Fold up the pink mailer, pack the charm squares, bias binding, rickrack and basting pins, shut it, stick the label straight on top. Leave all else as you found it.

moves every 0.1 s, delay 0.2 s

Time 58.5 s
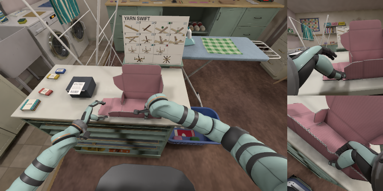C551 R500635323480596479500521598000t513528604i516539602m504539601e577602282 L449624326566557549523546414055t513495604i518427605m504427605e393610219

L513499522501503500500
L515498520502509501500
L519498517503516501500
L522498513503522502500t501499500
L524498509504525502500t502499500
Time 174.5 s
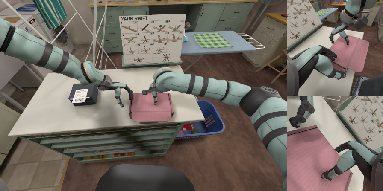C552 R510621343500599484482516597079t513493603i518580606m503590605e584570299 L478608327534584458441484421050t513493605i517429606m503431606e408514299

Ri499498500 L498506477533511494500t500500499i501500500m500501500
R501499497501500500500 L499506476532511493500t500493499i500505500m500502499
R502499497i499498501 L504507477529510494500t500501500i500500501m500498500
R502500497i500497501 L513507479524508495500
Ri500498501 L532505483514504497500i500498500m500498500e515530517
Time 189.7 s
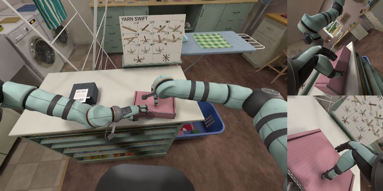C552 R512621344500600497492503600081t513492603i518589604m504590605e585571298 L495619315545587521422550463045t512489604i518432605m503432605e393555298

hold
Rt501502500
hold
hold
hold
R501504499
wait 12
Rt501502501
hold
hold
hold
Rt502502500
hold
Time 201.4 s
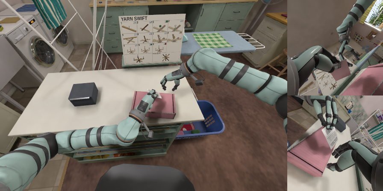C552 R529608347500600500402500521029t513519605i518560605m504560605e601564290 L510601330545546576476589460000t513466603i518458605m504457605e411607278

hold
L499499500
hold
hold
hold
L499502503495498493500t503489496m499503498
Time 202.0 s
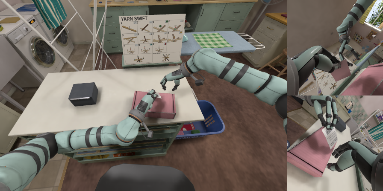C552 R530608347500600500402500521029t513519605i518560605m504560605e601564290 L510602330545547576476589460000t513466603i518458605m504457605e410607278

L499506508490495485500
L500507510488494482500
L501508508489495483500
L500510502493496490500e509509490
L499512496498498497500e502504494
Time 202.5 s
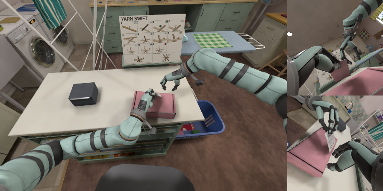C552 R530608347500600500402500521029t513519605i518560605m504560605e601564291 L510604334551547572498584446000t513466603i518458605m503457605e415612273

L498514492
L498514491
L499512492
L499512494
L499511496
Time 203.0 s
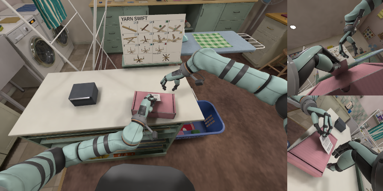C552 R530608347500600500402500521029t513519605i518560605m504560605e601564291 L510612332552547572504582443000t513466603i518458605m503457605e416616267

L500509497
L500505497
hold
hold
hold
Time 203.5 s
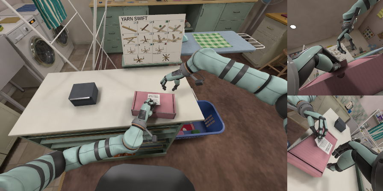C552 R530608347500600500402500521029t513519605i518560605m504560605e601564291 L510617330552547572504582443000t513466603i518458605m503457605e417617264

R488503497
R477507496
R473507495
R472507495
R474508495
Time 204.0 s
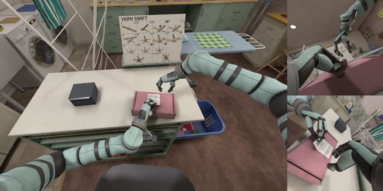C552 R525610347500600500402500521029t513519605i518560605m504560605e598565292 L510617330551547572504582443000t513466603i518458605m503457604e416617264

R478509494 Lm501503499
R485510493
R492511493
R496510495
R499508498
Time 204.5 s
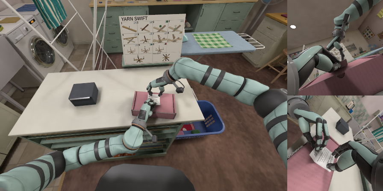C552 R512616344500600500402500521029t513519605i518560605m504560605e592568295 L510617330552547572504582443000t513466603i518458605m504457605e417617264

R500507499
R500507499
R501507499
hold
Rm499501501
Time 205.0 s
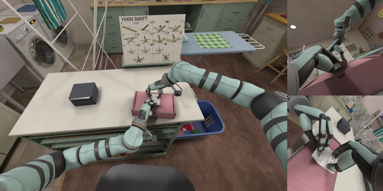C552 R511619344500600500402500521029t513518605i518560605m504560605e591571296 L510617330552547572504582443000t513466603i518458605m504457605e417617265

hold
Lt502492497i499507497m500502499
L500498500t501497499i500502499m500501500
Lt500501500i500499500m500499500
Lt500501500i500499500
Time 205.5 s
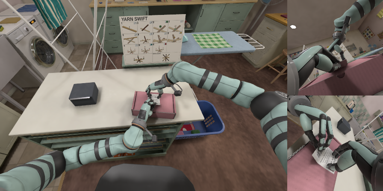C552 R511619344500600500402500521029t513518605i518560605m503560605e591571296 L510617330552547572504582443000t513466604i518458605m504457605e417617265

Lt500502500i500498500m500498500
Lt500503500i500497500m500497500
Rm500502501 Lt500506500i500492500m500492500
Lt500509500i500491500m500492500
Rm500502502 Lt500509500
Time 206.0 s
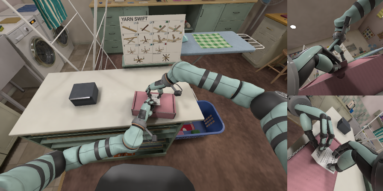C552 R511619344500600500402500521029t513518605i518560605m503560605e591571296 L510617330552547572504582443002t513470604i518455605m504454605e417617265

Lt501508500
Li499498500
Rt500501500 L500498499t501504501
hold
Rm500503502 L500498499
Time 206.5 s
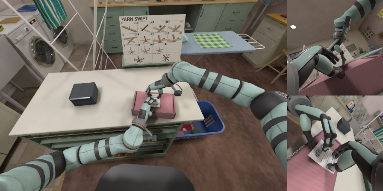C552 R511619344500600500402500521029t513518605i518560605m504559605e591571296 L510617330552547572504582443019t512478603i518447605m504447605e417617265

L500498499
Lt502502501
Lt502501501
Lt502500501
Rm500504502 L500499500t502499500
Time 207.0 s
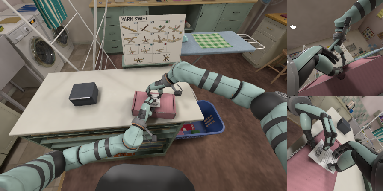C552 R511619344500600501402499521029t513518605i518560605m504559605e591571296 L510617330552547572504582443021t512480605i517447605m504447605e417617265

Lt500498500
Lt499497499
Lt499496499
Rm499504502 L500499501
hold
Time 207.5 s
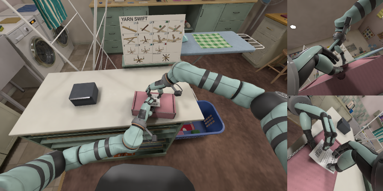C552 R511619344499600501402499521029t513518605i518560605m504560605e591571296 L510617330552547572504582443019t513478605i517447605m504447605e417617265

hold
hold
L500499498
L499499495
Rm500505502 L499498493
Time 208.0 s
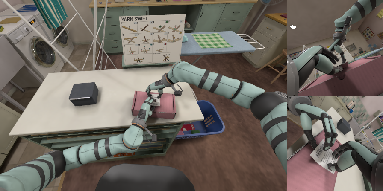C552 R511619344499600501402499521029t512518604i518560605m503560605e591571296 L510617330552547572504582443017t513476604i517447605m504447605e417617266

L499498493e497500499
L499498492
L499497491
L495495486
L490493482500501500500
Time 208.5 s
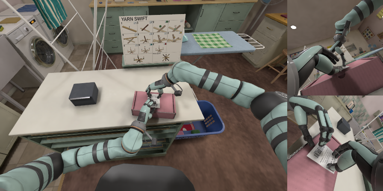C552 R511619344499600501402499521029t513519604i518560605m503560605e591571296 L509616326552547572504582443017t513476604i517447605m504447605e416617264

L482492484500503503500
L473492489500506507500e462481503
L462491496499510511500e447465512
L455490501499513514500e438449514
L452490503499515515500e439436512
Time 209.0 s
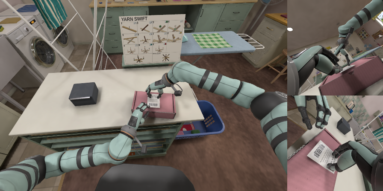C552 R511619344499600501402499521029t513519604i518560605m503560605e591571296 L499613319553551568494582443017t513476604i517447605m504447605e405614261

L451490504499515515500e445428506
L452490504499514516500e454426498
L456491503499513515500e466431491
L473494502499508509500
Rm500506502 L491497501
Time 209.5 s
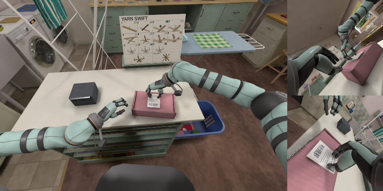C552 R512619344500600501402500521029t513518604i518560605m504560605e591571296 L473608319552568552456573449017t513476604i517446605m504447605e374579265

L499499501
L501499501500500500500
hold
R501505499t500498500i500503501m499509503 Lt500503500i500496500m500496500
R501500498 Lt500509500i500490500m500490500
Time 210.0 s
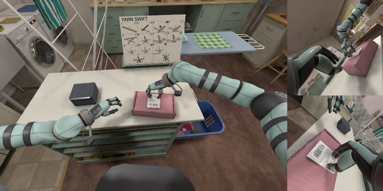C552 R512620344500600501402500521029t513518604i518560605m504560605e591571296 L469608320551571549449571450017t513476604i517446605m504447605e370568263

R501494496i500502500m499510502 Lt500514500i500486500m500485500
R501491491t500498500 L500499499t500517500i500483500m500483500
R500491486m500500499 Lt500518500i500482500m500482500
R500496484m501495499 Lt500519500i500482500m500482500
R500501485m501494498 Lt500517499i500487500m500483500
R500505491 Li500492499
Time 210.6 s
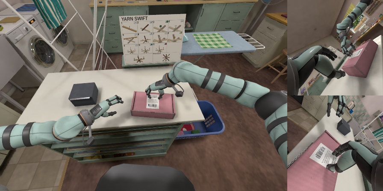C552 R512617340500600500402500521037t513516604i518562605m503569607e594569294 L468608319551571549449571450054t513494604i518427605m504427605e370568261

R500507497 Li500495499
R500508499m500499500
R500506499
R501499498
R501493497
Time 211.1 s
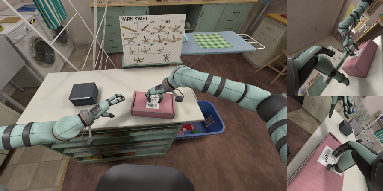C552 R511620336500600500402500521034t513516604i518562605m504563604e595571293 L468608319551571549449571450081t513510603i518411604m503410605e370568262

R501489493
R500490487
R499496485
R499502485
R500506490
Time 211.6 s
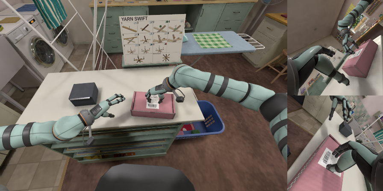C552 R511617333500600500402500521034t512516604i518562605m504563605e596569292 L468608319551571549449571450081t513510603i518412605m503410605e370568262

R500508497
R500508499
R501507499
R501506499
Rm500501501
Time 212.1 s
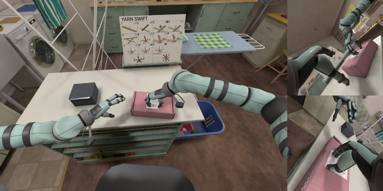C552 R510620330500600500402500521034t512516604i518562605m504562605e597571291 L468608319551571549449571450081t513510603i518412605m503410605e370568262

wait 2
Rt500501500
Ri500501501m500502502
Ri500502501 L501498500
L502498500
Rm500503502
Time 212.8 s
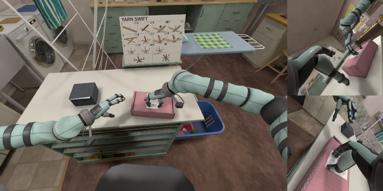C552 R510620330499600500402499521034t512515604i518562605m503562604e597572292 L469608320551571549449571450081t513510603i518412605m503410605e370568262

hold
Rt501502500
R502503499t501499501i500506500m500506502
R506492498499501499500t501492501i500513500m500514502
R512479497500502500500t500486500i500519499m500521500
R525474495501504502500t500486500i500513500m500516499
